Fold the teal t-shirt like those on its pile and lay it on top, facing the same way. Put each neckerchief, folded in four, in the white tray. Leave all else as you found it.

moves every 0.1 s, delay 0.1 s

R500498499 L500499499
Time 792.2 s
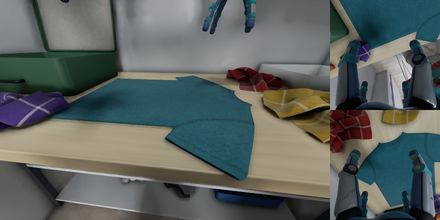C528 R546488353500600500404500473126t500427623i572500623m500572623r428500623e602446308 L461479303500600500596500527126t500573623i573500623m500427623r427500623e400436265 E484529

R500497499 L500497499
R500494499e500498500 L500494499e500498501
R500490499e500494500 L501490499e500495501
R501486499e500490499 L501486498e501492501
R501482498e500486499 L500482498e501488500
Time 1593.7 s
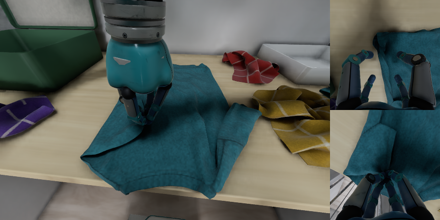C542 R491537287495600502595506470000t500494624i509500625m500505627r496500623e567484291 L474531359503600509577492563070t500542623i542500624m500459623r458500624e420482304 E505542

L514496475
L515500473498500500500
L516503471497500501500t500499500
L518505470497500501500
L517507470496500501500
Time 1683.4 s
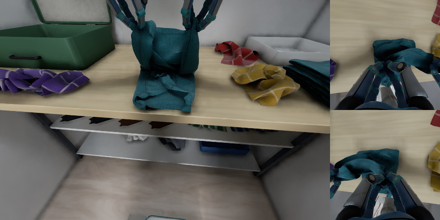C542 R518509336487591539560538430000t500496623i505500625m500509623r490500622e593458290 L484509339521591535573462556001t500511625i506500625m500496625r489500621e404471302 E505542

hold
B500500500
hold
hold
hold
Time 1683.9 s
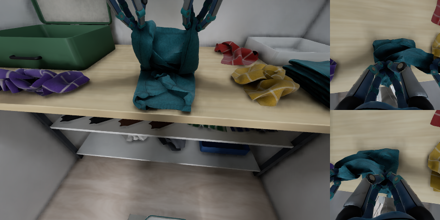C542 R518509336487591539560539430000t500496623i505500625m500509623r490500622e593458290 L484508339521591535573462556001t500511625i506500625m500496625r489500621e404471302 E505542

hold
hold
R500500495501500500500 L500500495501500500500
R500503491502500500500 L499503492502500499500
R500505487503500501500 L498506488503500499500
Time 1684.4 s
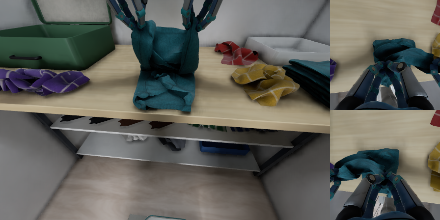C542 R518509335487591539560539430000t500496623i505500625m500509623r490500622e593458290 L484509338521591536573461556001t500511625i506500625m500496625r489500621e404471302 E505542

R500507484504500501500 L498507484504500499500
R501510481505500500500 L499509482505500498500
R501512480505500501500 L499512482505500498500
R500512480505500501500 L499513482505500498500
R500513481505500501500 L499513482505499498500
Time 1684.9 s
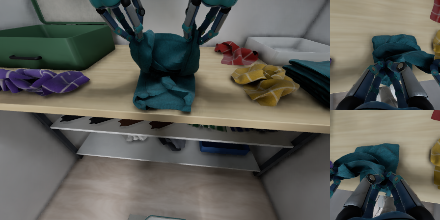C542 R518514327485587546560545434000t500496623i505500625m500509623r490500622e597461289 L483514330523587543572455553001t500511625i506500625m500496625r489500621e399476300 E505542

R500514482506500500500 L498514483505499499500
R501514483506501500500 L498515484505500499500
R500515483506501501500 L499515484506500498500
R500516484506500501500 L499515485506500498500
R500515485505500501500 L500515487505500498500
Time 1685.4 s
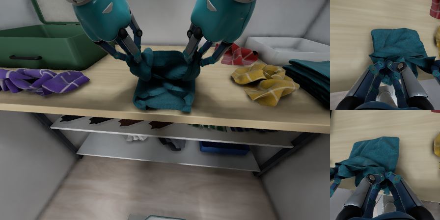C542 R518522317485582556559553439000t500496623i505500625m500509622r490500622e598468288 L483522322526582551570447549001t500511625i506500625m500496625r489500621e397483297 E505542

R500514487504500501500 L500514489505500498500
R500511490504500500500 L500511491504500499500
R500508492503500500500 L500507493
Re498502500 L500503496501500500500
hold
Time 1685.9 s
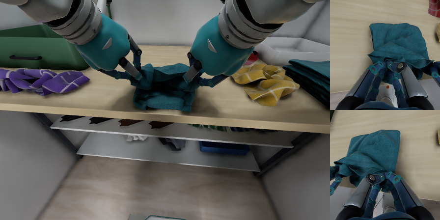C542 R518529312484577562558558443000t500496623i505500625m500509622r490500622e597475288 L483529317528577557568442545001t500511625i506500625m500496625r489500621e396490294 E505542

L500499499
hold
R500499499
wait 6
Le500497501
Le500490504
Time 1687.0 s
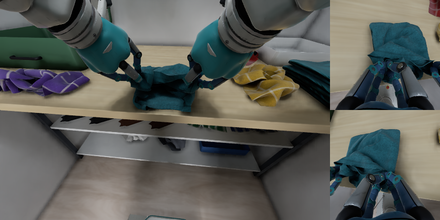C542 R518530311484577562558558443000t500496623i505500625m500509622r490500622e597475288 L483530316528577558568442544001t500511625i506500625m500496625r489500621e396491294 E505542

Le501484506
Le501483506
R500500499501500500500 L500500499501500499500
R500503497502500500500 L499503497502500499500
R499506495503500501500 L499506495502500499500
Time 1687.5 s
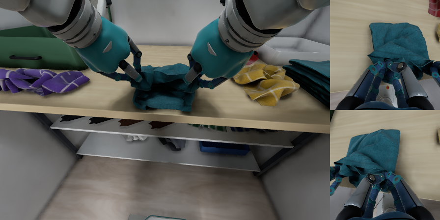C542 R518530311484576562558558443000t500496623i505500625m500509622r490500622e597475288 L483530316528576558568441544001t500511625i506500625m500496625r489500621e396485296 E505542

R500508494503500501500 L500508493503500499500e500507498
R500510494504500501500 L500510493504500498500
R499511495504500501500 L500511493504500498500
R499512495503500501500 L502511492503500498500e508488508
R500510496503500501500 L501510495503500499500e520456521
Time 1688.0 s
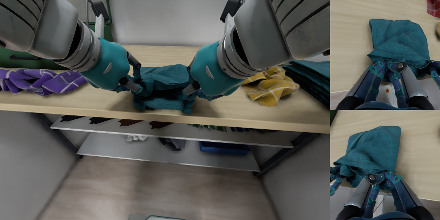C542 R517535309482572567557563447000t500496623i505500625m500509622r490500622e596481287 L482535314530572562566437541001t500511625i506500625m500496625r489500621e396490295 E505542

R501509496 L500506498e526444523
R500506497502500500500 L499503499e527454516
L498501500e518472508
R500500499 L499500500e508488503
hold
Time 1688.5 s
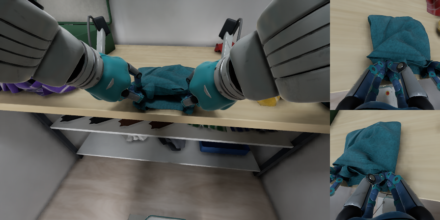C542 R517540308482569570557565450000t500496623i505500625m500509622r490500622e596485286 L483539312531570564566435539001t500511625i506500625m500496625r489500621e407468303 E505542

hold
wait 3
Li459500462
R500498499499500500500t500520484i469500470m500471476r529500477 Lt500475482i466500470m500530470r527500480
R500498498t500498496i493500490m500494493r506500493 L499499498t500497494i490500489m500505490r505500495
R499498497498500500500t500477501i523500498m500520500r481500500 L499499496499500500500t500518498i520500498m500477498r482500502
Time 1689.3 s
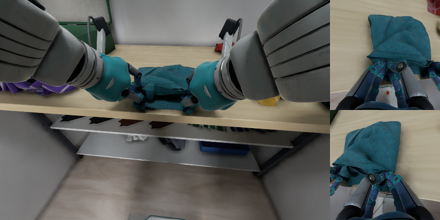C542 R517540308482570569557565449000t500496623i505500625m500509622r490500622e596485286 L483539312531570564566436539001t500511625i506500625m500496625r489500621e407467304 E505542

R499498497t500469501i530500499m500527501r475500501 L499499496498500500500t500521499i527500499m500473500r475500503
R500498497498500500500i532500500m500530502r472500502 L500498497497500500500t500526500i533500499m500466501r473500503
R500498497497500500500i518500500m500516501r485500501 L500497497t500513500i519500500m500481501r486500501
R500497497497500500500i507500500m500505500r495500500 L500497497498500501500t500505500i508500500m500492500r496500500
R500497497498500499500t500499500i501500501 L499498497497500501500t500499500
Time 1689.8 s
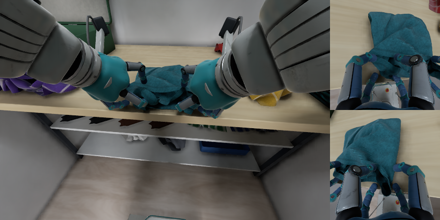C542 R517539306482573566557563447058t500465623i535500622m500536623r464500623e596485286 L482539311531573562566437541058t500537623i535500623m500465623r464500623e407467303 E505542

R500498497498500499500e499495502 L500498497498501501500
R499498496497500500500r501500500 L500497497498501501500t500499500
R499497497497500500500 L500497497497500500500
R500497497498500500500 L500498497498500500500
R500498497498500500500 L500498497498500501500
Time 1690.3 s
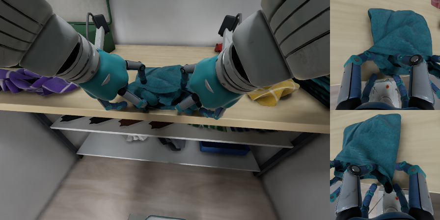C542 R517539305482576562557559443059t500464623i536500623m500536623r464500623e596483287 L482539310530576558567440544058t500536623i536500623m500464623r464500623e406464303 E505542

hold
hold
R500498499
hold
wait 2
R501498494498499500500t500497500i503500500m500503500r496500500 L498496497498500500500t500503500i503500500m500497500r497500500
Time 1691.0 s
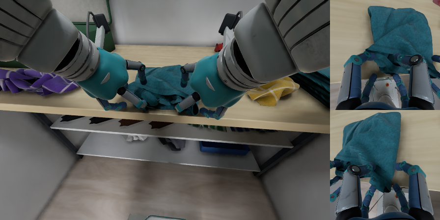C542 R517538304482577561557558442059t500464623i536500623m500536623r464500623e596482287 L482539309529577556568442545058t500536623i536500623m500464623r464500623e407464303 E505542

R502497490496499500500i504500500 L497492495496501501500
R503494490494500499500t500497500 L498488496494501501500i502500500
R502490493492500499500i502500500 L498484498492500502500r499500500
R501483497491499499500 L499480501491500503500e499471496
R501476502491499499500t500501500i499500500m500499500r501500500 L500478505491501503500e498466495
